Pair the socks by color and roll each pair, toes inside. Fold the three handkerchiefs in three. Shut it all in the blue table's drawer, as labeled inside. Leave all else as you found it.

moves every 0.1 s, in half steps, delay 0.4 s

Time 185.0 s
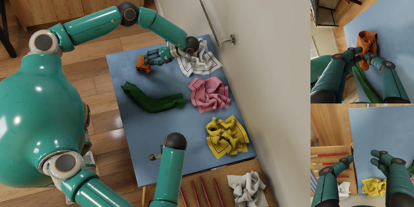C566 R528823332500600500474500596040t500471645i512528647m488528647e506753261 L507840452427568504568574497000t500511646i512493648m488494648e484766462

L506498501499500468500t500508500i500491500m500490500
L507496499498500467500t500502500i500497500m500496500
L506496501498500467500
L506498501499500468500
L507500499499498468500
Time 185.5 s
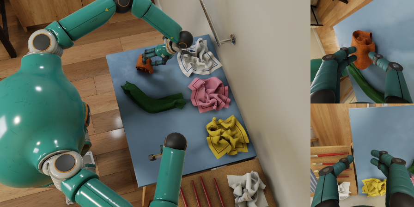C566 R528823332500600500474500596040t500471645i512528647m488528647e506753261 L508840453444583503583556496032t500526646i512476647m488477647e478756469

L507500499499500468500
L504500500498500470500
L504500500498500470500
L504500502497500471500
L501500503499500472500
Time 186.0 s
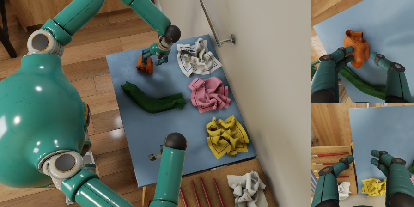C566 R528823332500600500474500596040t500471645i512528647m488528647e506753261 L511839452475597502597525496038t500528646i512473647m488473647e465746480

L497500501499500472500
L496500500499500477500
L496502500499500481500
hold
L500502500499500497500
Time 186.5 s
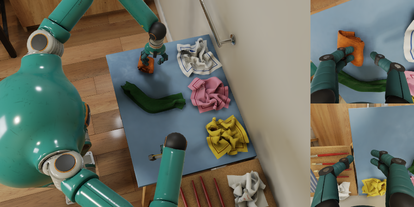C566 R528823332500600500474500596040t500471645i512528647m488528647e506753261 L512840453500600500600500496038t500528646i512473647m488473647e457744486

hold
hold
L500488500t500503500i500497500m500497500e497488496
L497476501501502503500
L496462500500506504500i500497500
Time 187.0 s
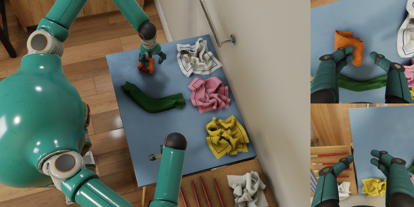C566 R528823332500600500474500596040t500471645i512528647m488528647e506753261 L512840452514599499599486496038t500528646i512473647m488473647e451743489

L493456501500508504500
L483456502502516505500
L471462503501524503500
L458468506501530503500
L447472510501532503500
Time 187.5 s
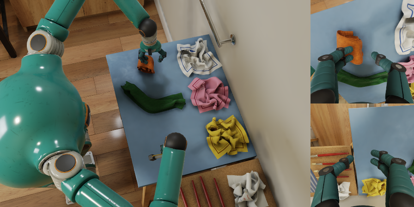C566 R528823332500600500474500596040t500471645i512528647m488528647e506753261 L511833452512599499599488492043t500531646i512470647m488470647e449740489

L440478510501530503500
L438486509501530503500
L441494509499530502500
L445498509500526500500e444508515
L444500510500526500500
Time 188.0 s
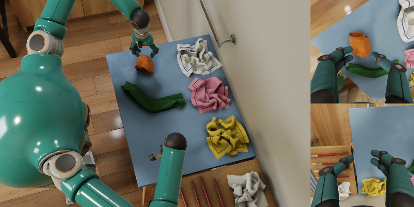C566 R528823332500600500474500596040t500471645i512528647m488528647e506753261 L500825454509600497594490469044t500531646i512470647m488470647e439739493

L442500509502526501500
L448502508501522503500
L458502506499518502500
L468502505500514500500
L479502505500510500500
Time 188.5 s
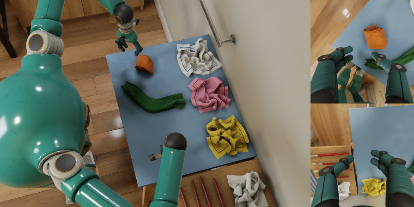C566 R528823332500600500474500596040t500471645i512528647m488528647e506753261 L483823457508600495582491443044t500531646i512470647m488470647e419743499

L489502503
L497500501
hold
hold
L502500492t500496500i500504500m500504500
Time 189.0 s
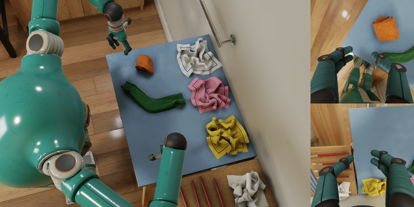C566 R528823332500600500474500596040t500471645i512528647m488528647e506753261 L475824458507600494574491434044t500531646i512470647m488470647e410746500

L503500481t500497499i500503499m500502499
L506502469498502499500t500497500i500503500m500503500
L506504460t500498500i500502500m500502500
L508508456499502497500t500495499i500504499m500504499
L508510456497502496500t500499500i500501500m500501500
L508512456t500501500e542480491
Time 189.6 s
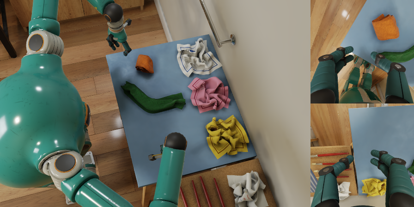C566 R528823332500600500474500596040t500471645i512528647m488528647e506753261 L475824455507600494574491434038t500528645i512472646m488472646e413745500

L509512459498502499500
L508514461498502499500
L507518463496502498500
L509518464497502496500
L508518465
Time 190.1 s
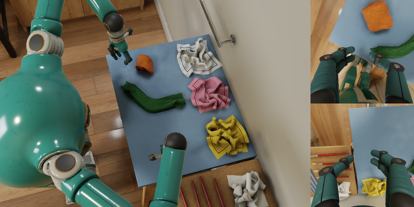C566 R528823332500600500474500596040t500471645i512528647m488528647e506753261 L477826444509599492573488433035t500526645i512474646m488474646e425741498

L508522465498500499500
L509528466
L510534469
L508536473
L504538480e544510483
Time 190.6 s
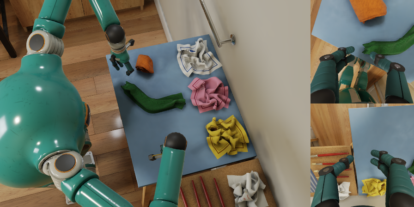C566 R528823332500600500474500596040t500471645i512528647m488528647e506753261 L479831434510599491572486432035t500527645i512474647m488474646e438740494

L502538488
L503536495
L501532498
L500524500
L500516500
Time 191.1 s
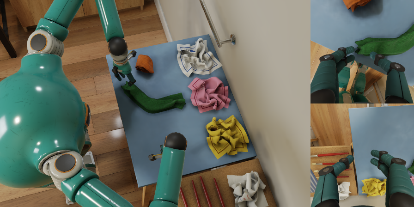C566 R528823332500600500474500596040t500471645i512528647m488528647e506753261 L481841427510599491572486432035t500527645i512474647m488474646e451743489

L500508500
hold
hold
L501500498t500497500i500504500m500504500
L504502497t500496500i500505500
